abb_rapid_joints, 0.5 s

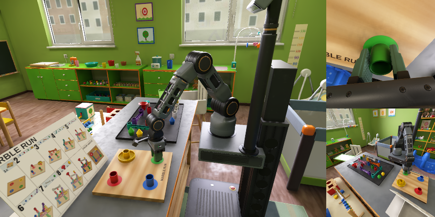R joints -41 30 113 0 37 3, 379 277 43, 0 1 -100, 61 -79 -1, 33. Torso joints 444. Base. Camera 145 996 624, 24 -89 -40, -97 -24 -4
MoveAbsJ [-40.9,30.1,112.6,0.5,36.9,2.7], vmax, fine, tool0;
g_MoveTo 32.8;
Set_torso [444.2];
Set_base [0.0,0.0,0.0];

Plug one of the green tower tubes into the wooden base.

MoveAbsJ [-41.0,30.2,112.4,-0.1,37.3,3.3], vmax, fine, tool0;
g_MoveTo 47.8;
